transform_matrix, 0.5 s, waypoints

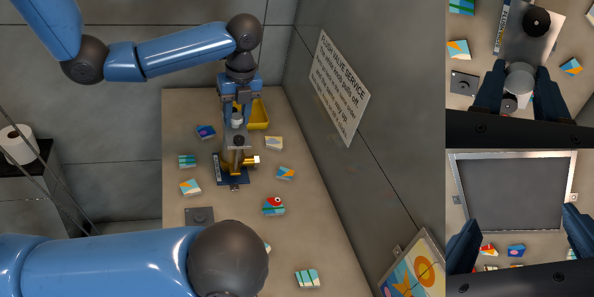R 323 -325 199, 1 0 -100, 0 100 0, 94. L 510 154 179, 2 0 -100, 100 -5 2, 34. Base. Camera 253 -474 722, 25 68 -69, 96 -29 6
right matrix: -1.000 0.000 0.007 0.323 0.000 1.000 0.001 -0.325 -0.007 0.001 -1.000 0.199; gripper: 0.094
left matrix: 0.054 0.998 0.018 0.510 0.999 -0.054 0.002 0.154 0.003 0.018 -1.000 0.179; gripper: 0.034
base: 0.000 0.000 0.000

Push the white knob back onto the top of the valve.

right matrix: -1.000 0.000 0.001 0.327 0.000 1.000 0.000 -0.324 -0.001 0.000 -1.000 0.198
left matrix: 0.072 0.997 0.005 0.509 0.997 -0.072 -0.001 0.154 -0.001 0.005 -1.000 0.177; gripper: 0.023
base: 0.000 0.000 -0.001
